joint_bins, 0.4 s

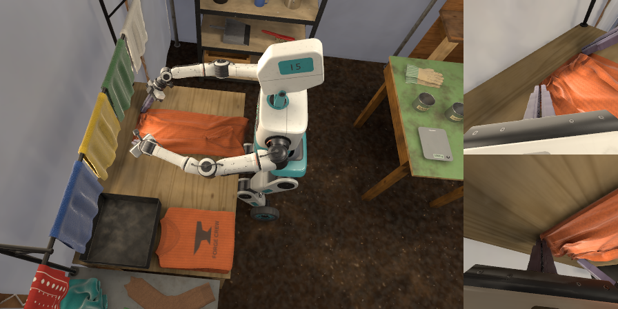R joints 74 14 -64 31 87 -49 -29, 775 -121 821, 52 46 -72, -59 80 8, 2. L joints 76 14 -75 36 -88 45 -23, 772 96 822, 53 -45 -72, -58 -81 7, 5. Torso joints 282. Base. Camera 264 866 2304, -1 -46 -89, -99 -9 6

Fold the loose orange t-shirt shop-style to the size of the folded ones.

139 134 123 141 123 103 128 0 141 132 124 135 129 155 122 0 128 128 128 128
